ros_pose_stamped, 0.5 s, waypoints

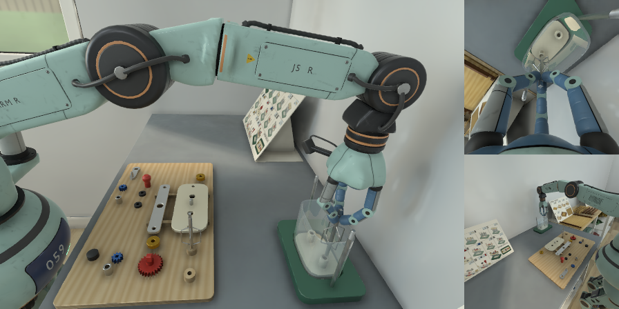R 688 -79 167, 0 -2 -100, 98 20 -1, 2, tips 0 -10 146, 7 4 145, -7 4 145. Base. Camera 442 -410 492, 9 86 -49, 100 -8 4
pose: {position: {x: 0.6879, y: -0.0789, z: 0.1670}, orientation: {x: 0.631, y: 0.776, z: -0.009, w: 0.004}}
gripper: {position: 0.0022}
thumb: {thumb_x: 0.0000, thumb_y: -0.0103, thumb_z: 0.1456}
index: {index_x: 0.0072, index_y: 0.0043, index_z: 0.1451}
middle: {middle_x: -0.0074, middle_y: 0.0044, middle_z: 0.1451}
base: {forward: 0.0000, left: 0.0000, turn_left: 0.000}

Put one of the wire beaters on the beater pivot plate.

pose: {position: {x: 0.6865, y: -0.0799, z: 0.1590}, orientation: {x: 0.631, y: 0.776, z: -0.009, w: 0.005}}
gripper: {position: 0.0003}
thumb: {thumb_x: 0.0000, thumb_y: 0.0018, thumb_z: 0.1386}
index: {index_x: -0.0068, index_y: -0.0047, index_z: 0.1361}
middle: {middle_x: 0.0056, middle_y: -0.0055, middle_z: 0.1361}
base: {forward: -0.0003, left: 0.0000, turn_left: 0.000}
